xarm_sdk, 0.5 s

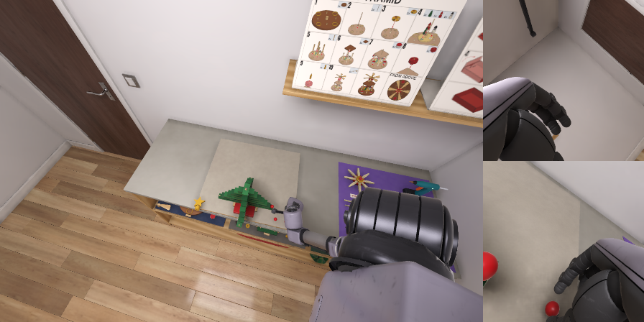R 142 -468 46, 0 0 -100, 7 -100 0, 15, tips 15 25 125, 22 67 126, 5 44 74, -11 40 66, -27 38 59. L 478 295 495, 69 8 -72, -73 12 -67, 42, tips 15 -18 124, 23 -76 125, 5 -75 125, -13 -76 122, -34 -76 109. Base. Head -60 58. Camera 194 -60 1045, 27 -46 -84, -87 -50 0
right.set_servo_cartesian([142.3, -468.3, 45.8, 179.9, 0.2, 3.8])
right.set_gripper_position(135)
right.move_thumb(14.9, 25.3, 124.7)
right.move_index(22.3, 67.3, 126.2)
right.move_middle(5.0, 43.7, 73.7)
right.move_ring(-11.3, 40.0, 65.8)
right.move_little(-27.1, 37.8, 59.5)
left.set_servo_cartesian([477.9, 295.0, 495.1, -137.0, 8.3, -92.0])
left.set_gripper_position(375)
left.move_thumb(15.2, -18.1, 124.2)
left.move_index(23.1, -75.6, 125.2)
left.move_middle(5.0, -75.3, 125.1)
left.move_ring(-13.4, -76.3, 121.8)
left.move_little(-34.2, -76.5, 109.4)
base.move(0.0, 0.0, 0.0)
head.move(-60.2, 57.6)

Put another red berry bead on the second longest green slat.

right.set_servo_cartesian([141.9, -468.4, 31.0, 179.9, 0.2, 3.8])
right.set_gripper_position(142)
right.move_thumb(14.8, 24.8, 123.7)
right.move_index(22.2, 68.8, 124.9)
right.move_middle(5.0, 43.7, 73.4)
right.move_ring(-11.3, 40.0, 65.9)
right.move_little(-27.1, 37.8, 59.6)
left.set_servo_cartesian([477.9, 295.1, 495.3, -137.0, 8.3, -92.0])
left.set_gripper_position(374)
left.move_thumb(15.3, -18.0, 124.2)
left.move_index(22.9, -75.2, 125.2)
left.move_middle(5.0, -74.8, 125.3)
left.move_ring(-13.7, -76.0, 121.7)
left.move_little(-34.4, -76.3, 109.5)
base.move(0.0, 0.1, 0.0)
